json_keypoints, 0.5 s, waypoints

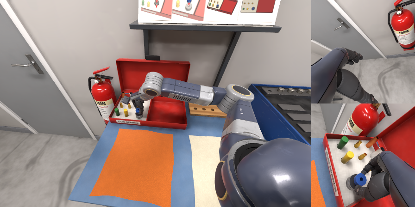R 536 -125 926, 0 0 -100, 97 25 0, 14, tips 15 27 124, 15 67 125, 7 44 64, -10 43 57, -22 42 52. L 494 320 1177, 0 0 -100, -100 0 0, 96, tips 15 12 123, 21 -106 124, 4 -106 125, -13 -107 122, -28 -104 102. Base. Head -24 42. Camera 110 -34 1357, 68 -30 -67, -41 -91 0
{"right": {"points": [536.3, -124.5, 1045.8, 520.0, -129.1, 925.9, 552.6, -120.7, 925.8], "thumb": [14.9, 27.0, 124.2], "index": [14.9, 67.1, 125.4], "middle": [6.6, 44.3, 64.4], "ring": [-9.9, 42.5, 57.1], "little": [-21.7, 41.6, 51.7]}, "left": {"points": [494.8, 320.5, 1297.4, 436.5, 320.4, 1177.6, 552.5, 320.4, 1177.2], "thumb": [15.1, 12.0, 123.1], "index": [21.1, -105.7, 124.2], "middle": [4.0, -106.2, 125.3], "ring": [-12.5, -106.9, 121.5], "little": [-28.1, -104.4, 102.2]}, "base": [0.0, 0.0, 0.000], "head": [-0.418, 0.734]}

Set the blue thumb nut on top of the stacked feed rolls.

{"right": {"points": [536.0, -125.2, 1043.9, 526.2, -128.1, 923.9, 545.6, -123.0, 923.9], "thumb": [16.0, 34.4, 122.5], "index": [16.7, 59.7, 124.2], "middle": [6.6, 44.3, 64.3], "ring": [-10.0, 42.6, 56.9], "little": [-21.3, 41.5, 52.2]}, "left": {"points": [494.7, 320.5, 1297.4, 436.4, 320.5, 1177.5, 552.4, 320.5, 1177.2]}, "base": [0.2, 0.0, 0.000]}
